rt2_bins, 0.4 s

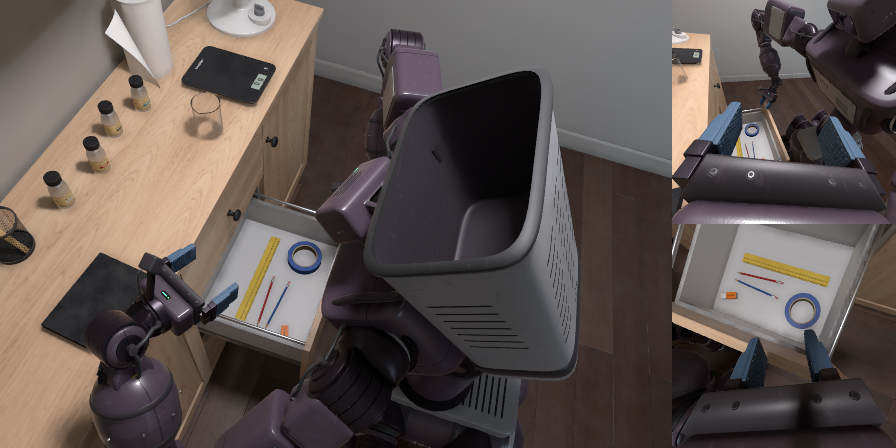R 373 -333 617, 50 32 -81, 49 -87 -4, 48. L 510 143 1060, -40 -90 -17, -91 41 0, 94. Camera 265 480 1835, 8 -55 -83, -95 -29 10

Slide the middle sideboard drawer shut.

0 74 111 111 123 125 70 125 128 128 128 128 128 128 0
